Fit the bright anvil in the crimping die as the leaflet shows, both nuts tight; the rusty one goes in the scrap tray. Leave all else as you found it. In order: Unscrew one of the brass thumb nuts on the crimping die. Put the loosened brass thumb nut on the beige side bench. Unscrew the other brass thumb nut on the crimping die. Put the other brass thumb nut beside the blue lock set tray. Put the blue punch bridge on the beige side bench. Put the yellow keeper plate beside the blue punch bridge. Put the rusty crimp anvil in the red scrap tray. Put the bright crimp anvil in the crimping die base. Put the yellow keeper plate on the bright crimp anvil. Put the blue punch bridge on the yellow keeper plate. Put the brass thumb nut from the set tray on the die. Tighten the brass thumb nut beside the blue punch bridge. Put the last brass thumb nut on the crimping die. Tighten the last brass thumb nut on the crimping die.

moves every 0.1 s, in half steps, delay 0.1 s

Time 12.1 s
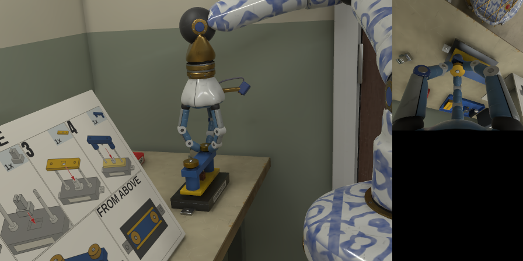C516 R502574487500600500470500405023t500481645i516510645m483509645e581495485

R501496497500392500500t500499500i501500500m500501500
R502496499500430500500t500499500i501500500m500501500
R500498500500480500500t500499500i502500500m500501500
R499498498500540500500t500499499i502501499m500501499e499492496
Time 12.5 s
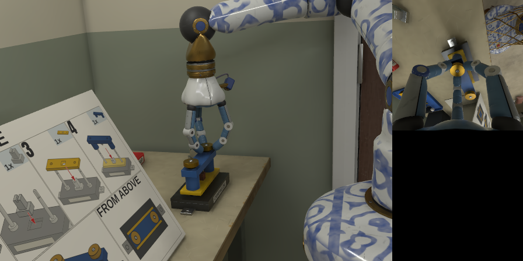C516 R502573487500600500531500405027t500478646i518511646m480511646e582501488

R499500498500588500500t500498499i502501499m499501499
R500500500500610500500i502501500e495468483
R500500500500612500500t500499500
R500498500500612500500e491466480
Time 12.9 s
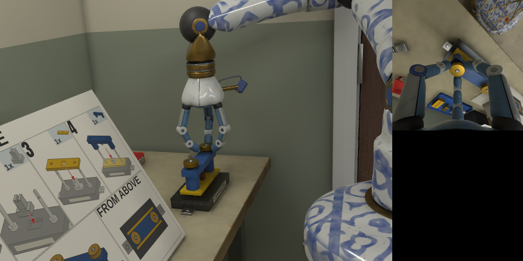C516 R502574487500600500469500405031t500476645i520512645m479512645e581497486

R500498500499612498500t500499501i502501501m499501501
R500500500499614498500t500498501m498501501e489466478
R500500500500614500500i502501501m498501501
R502500499500614500500e490464474
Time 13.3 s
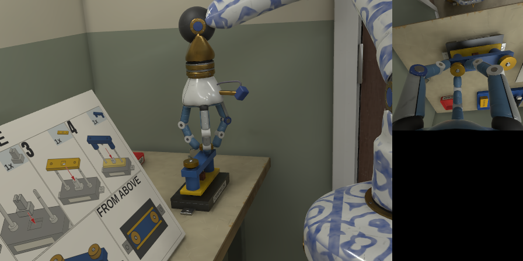C516 R502574487500600500409500459034t500475646i522513646m478512646e579489481

R500498500500612500500t500499500
R500498500500614500500e485468473
R500498500500614500500
R500500500500612500500m500501500e483470472
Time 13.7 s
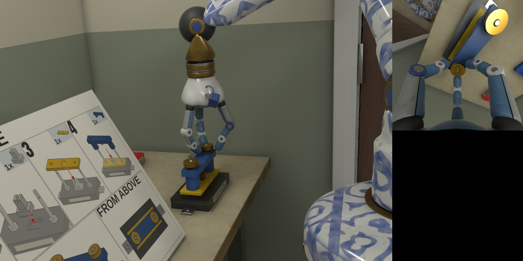C516 R502573487500600500408500540036t500474646i522513646m477513646e576482475

R500500500500612500500
R500500500500612500500e482472468
R500498500500614500500
R500498500500614500500e480476469
